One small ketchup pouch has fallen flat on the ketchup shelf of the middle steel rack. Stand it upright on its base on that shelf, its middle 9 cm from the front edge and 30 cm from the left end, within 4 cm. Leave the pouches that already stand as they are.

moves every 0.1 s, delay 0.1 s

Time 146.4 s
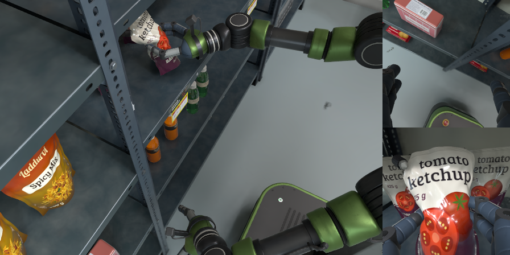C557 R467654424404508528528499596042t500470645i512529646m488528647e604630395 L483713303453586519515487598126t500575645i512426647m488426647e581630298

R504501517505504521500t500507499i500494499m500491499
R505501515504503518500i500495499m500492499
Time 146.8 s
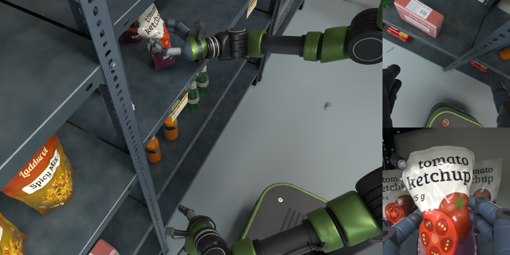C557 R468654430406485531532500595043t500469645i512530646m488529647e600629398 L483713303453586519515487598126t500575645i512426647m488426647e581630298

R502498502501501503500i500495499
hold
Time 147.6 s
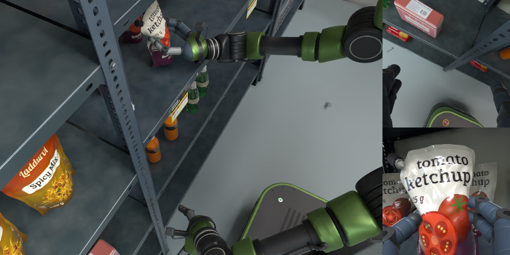C557 R468654431407481532533500595043t500469645i512529646m488528647e598629399 L483713303453586519515487598126t500575645i512426647m488426647e581630298

R504503498i500494499m500492497
R505504498t500508499m500492498
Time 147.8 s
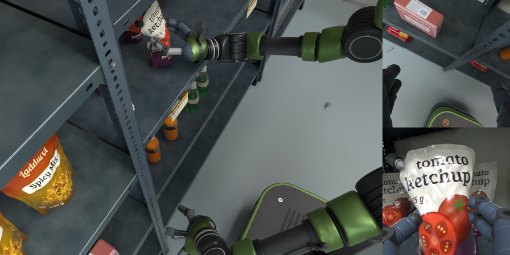C557 R468654430407481532533500595043t500469645i512529646m488528647e598629399 L483713303453586519515487598126t500575645i512426647m488426647e581630298

R505505498i500495500
R505505498i500495499
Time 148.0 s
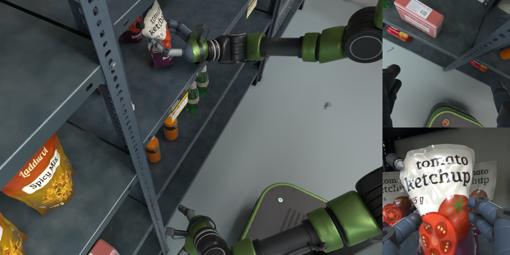C557 R469655430407481532533500595043t500468645i512529646m488528647e598629399 L483713303453586519515487598126t500575645i512426647m488426647e581630298

R505505498t500509498m500491498
R505504498i500494499
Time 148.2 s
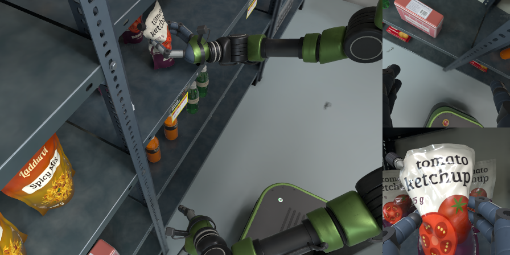C557 R469656430407481532533500595044t500468645i512529646m488528647e599629399 L483713303453586519515487598126t500575645i512426647m488426647e581630298

R505504498
R504504498
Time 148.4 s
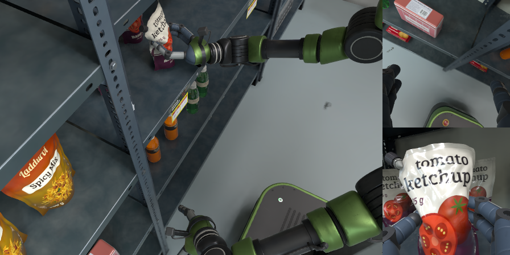C557 R470657430407481532533500595043t500469645i512529646m488528647e599629398 L483713303453586519515487598126t500575645i512426647m488426647e581630298

R503506499
R502506499
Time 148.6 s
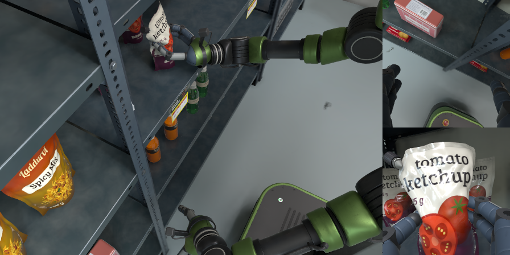C557 R471658429407481532533500595043t500469645i512529646m488528647e599629398 L483713303453586519515487598126t500575645i512426647m488426647e581630298

R501498500
Rm500492498
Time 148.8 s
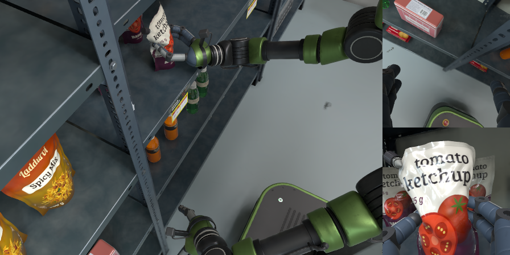C557 R471659429407480532533500595043t500469645i512529646m488528647e598629399 L483713303453586519515487598126t500575645i512426647m488426647e581630298

hold
hold
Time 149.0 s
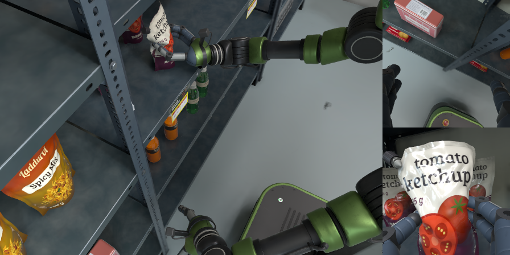C557 R471658429407481532533500595043t500469645i512529646m488528647e599629398 L483713303453586519515487598126t500575645i512426647m488426647e581630298

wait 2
R506500498
R511502496i500495500
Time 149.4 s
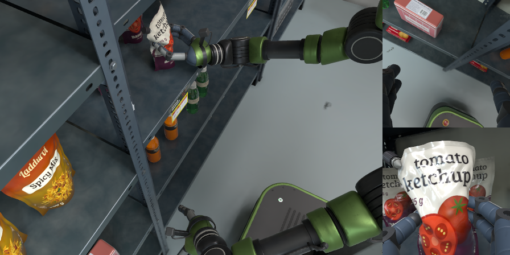C557 R471658429407481532533500595043t500469645i512529646m488528647e599629398 L483713303453586519515487598126t500575645i512426647m488426647e581630298

R513503495t500508499
R513503495
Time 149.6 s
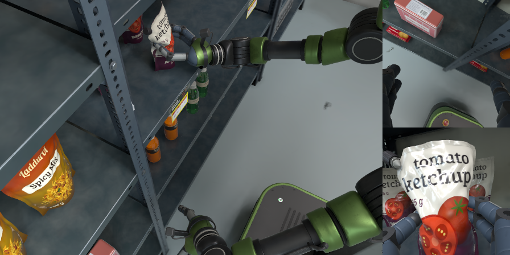C557 R472658429407481532533500595043t500469645i512529646m488528647e600629398 L483713303453586519515487598126t500575645i512426647m488426647e581630298

R509503497i500494499
hold
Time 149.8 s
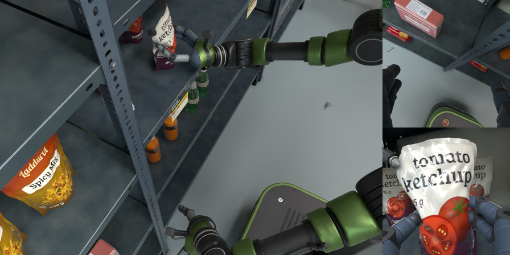C557 R474659428407481532533500595044t500468645i512530647m488528647e602630397 L483713303453586519515487598126t500575645i512426647m488426647e581630298

hold
Rt500508498
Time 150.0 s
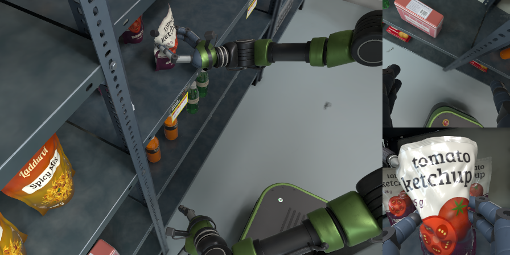C557 R475659428407481532533500595044t500468645i512530647m488528647e603630397 L483713303453586519515487598126t500575645i512426647m488426647e581630298

Rm500493498
hold
hold
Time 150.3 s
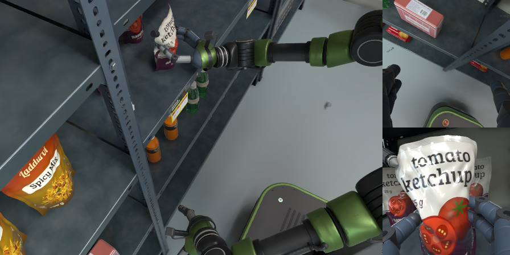C557 R475659428407481532533500595044t500468645i512530646m488528647e603630397 L483713303453586519515487598126t500575645i512426647m488426647e581630298

R501499500t500509498m500492498
hold
hold
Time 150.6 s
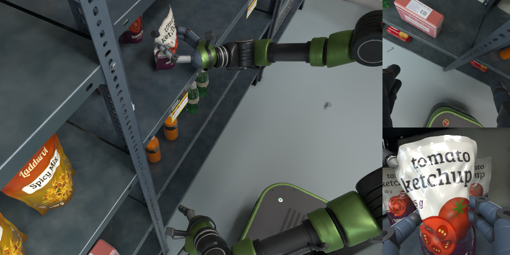C557 R475659428407481532533500595044t500468645i512530646m488528647e603630397 L483713303453586519515487598126t500575645i512426647m488426647e581630298

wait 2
Rt500505500i500497500m500495499
Rt500493501i500508501m500508500
Rt500481501i500520501m500521500
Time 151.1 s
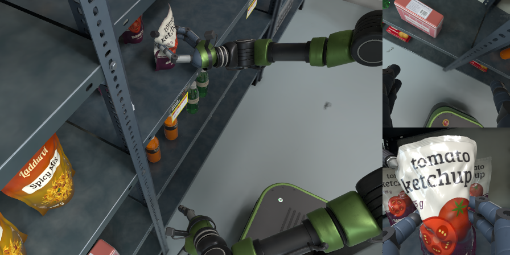C557 R475659428407481532533500595044t500468645i512530647m488528647e603630397 L483713303453586519515487598126t500575645i512426647m488426647e581630298

Rt500480499i500521499m500522499
Rt500484498i500518498m500519498
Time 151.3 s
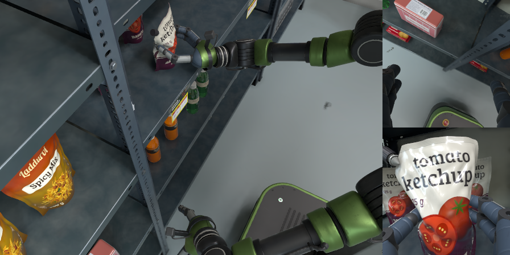C557 R475659428407481532533500595062t500459646i512539648m488538648e603630397 L483713303453586519515487598126t500575645i512426647m488426647e581630298

Rt500490498
Rt500497500i500503500m500504500
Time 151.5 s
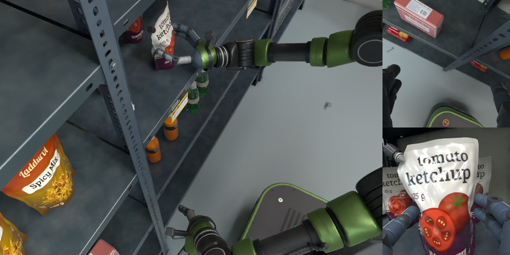C557 R475659428407481532533501595086t500448645i512551647m488550647e603630397 L483713303453586519515487598126t500575645i512426647m488426647e581630298

hold
R506499498t500494501i500507501m500507501
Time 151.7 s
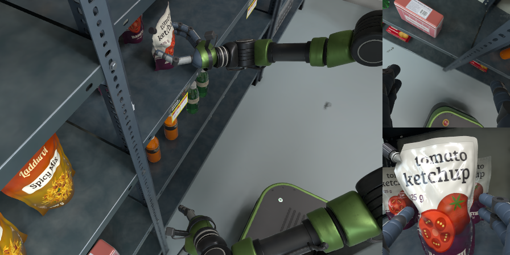C557 R475659428407481532533501595095t500443645i512555646m488555646e603630397 L483713303453586519515487598126t500575645i512426647m488426647e581630298

R513500495500500499500t500485501i500512501m500515500
R526500491499500497500t500483500i500518500m500517500
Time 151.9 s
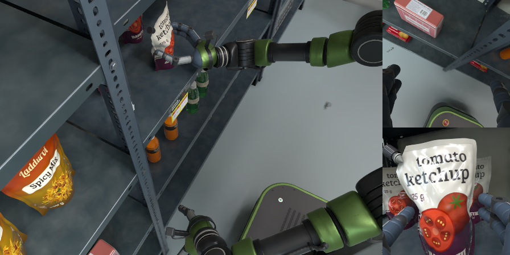C557 R475659428407481532533501595096t500443645i512556647m488556647e603630397 L483713303453586519515487598126t500575645i512426647m488426647e581630298

R539498487498500494500t500488500m500513500
R549495484497500490500t500494499
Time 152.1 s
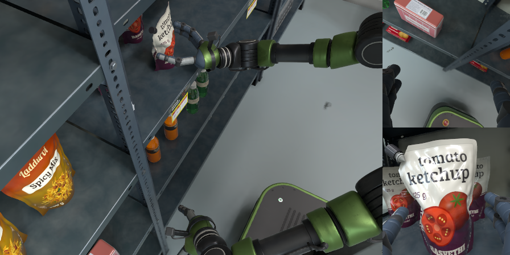C557 R478659427407482532533500595119t500431646i512566647m488568647e607631395 L483713303453586519515487598126t500575645i512426647m488426647e581630298

R554492482496500487500m500502500
R554489481495500485500t500499500
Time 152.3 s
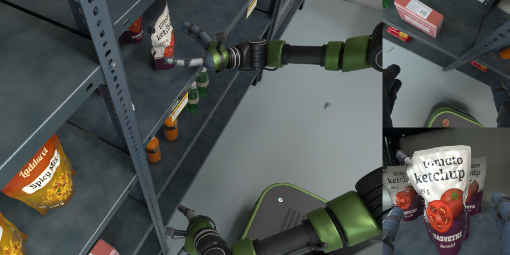C557 R485659424406487532533500595126t500426646i512573647m488574647e616632391 L483713303453586519515487598126t500575645i512426647m488426647e581630298

R553487482494500484500
R547487484495500485500
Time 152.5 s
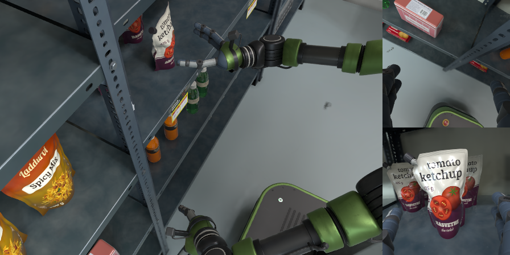C557 R494658421405496532532500595126t500425645i512574647m488574647e626631387 L483713303453586519515487598126t500575645i512426647m488426647e581630298

R538488488496500487500
R526492492497500491500
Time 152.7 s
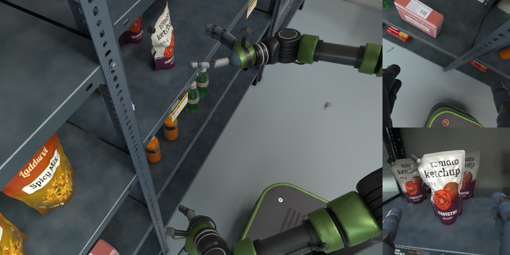C557 R502656418406506532532500595126t500425645i512574647m488574647e636630382 L483713303453586519515487598126t500575645i512426647m488426647e581630298

R514495496
hold
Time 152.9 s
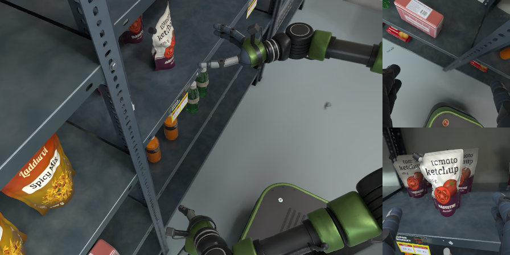C557 R507654417406512532532500595126t500425645i512574647m488574647e641629380 L483713303453586519515487598126t500575645i512426647m488426647e581630298

hold
hold
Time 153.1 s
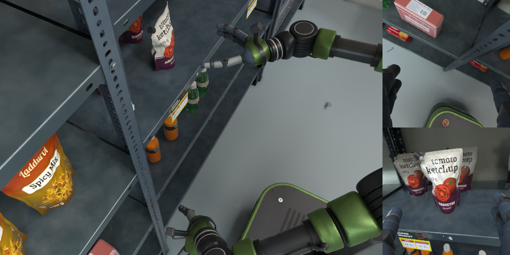C557 R508654416406514532532500595126t500425645i512574647m488574647e642628379 L483713303453586519515487598126t500575645i512426647m488426647e581630298

hold
hold
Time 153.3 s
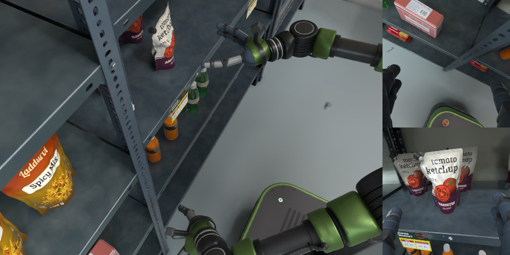C557 R508654416406514532532500595126t500425645i512574647m488574647e642628379 L483713303453586519515487598126t500575645i512426647m488426647e581630298

hold
hold
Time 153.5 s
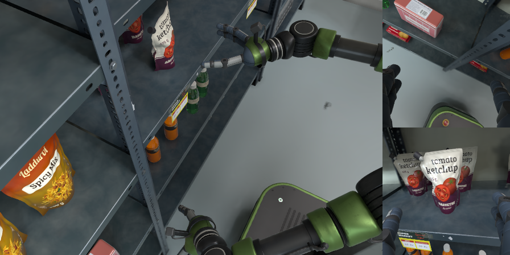C557 R508654416406514532532500595126t500425645i512574647m488574647e642628379 L483713303453586519515487598126t500575645i512426647m488426647e581630298

hold
hold
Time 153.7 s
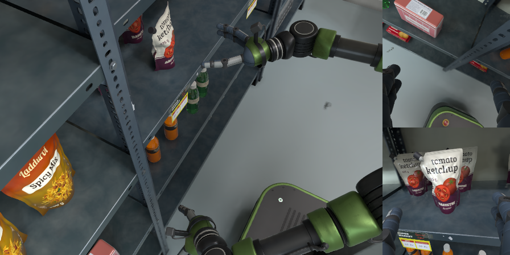C557 R508654416406514532532500595126t500425645i512574647m488574647e642628379 L483713303453586519515487598126t500575645i512426647m488426647e581630298

hold
hold
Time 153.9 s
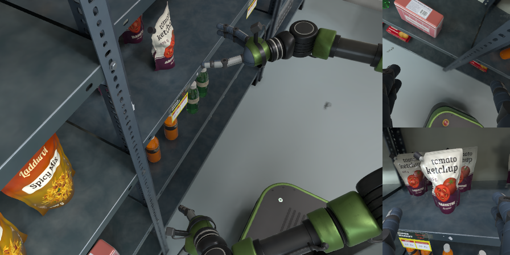C557 R508654416406514532532500595126t500425645i512574647m488574647e642628379 L483713303453586519515487598126t500575645i512426647m488426647e581630298

hold
hold
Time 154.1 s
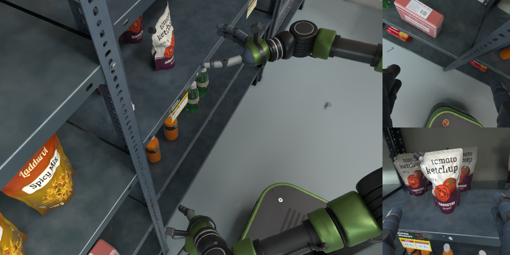C557 R508654416406514532532500595126t500425645i512574647m488574647e642628379 L483713303453586519515487598126t500575645i512426647m488426647e581630298

hold
hold
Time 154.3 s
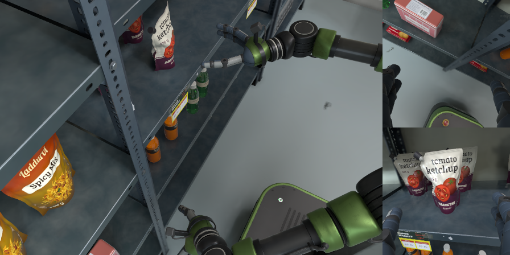C557 R508654416406514532532500595126t500425645i512574647m488574647e642628379 L483713303453586519515487598126t500575645i512426647m488426647e581630298

hold
hold
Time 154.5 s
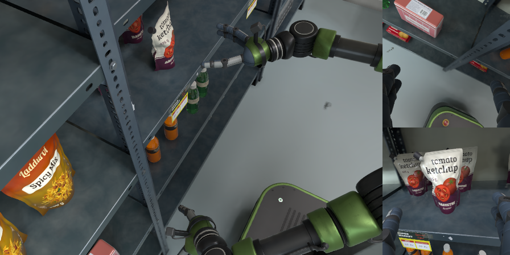C557 R508654416406514532532500595126t500425645i512574647m488574647e642628379 L483713303453586519515487598126t500575645i512426647m488426647e581630298

hold
hold
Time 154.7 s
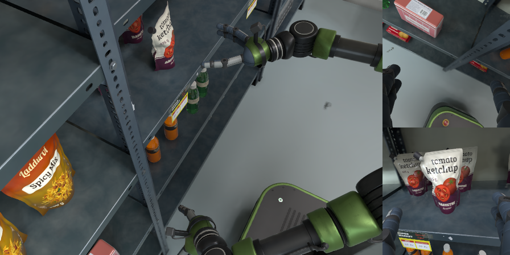C557 R508654416406514532532500595126t500425645i512574647m488574647e642628379 L483713303453586519515487598126t500575645i512426647m488426647e581630298

done
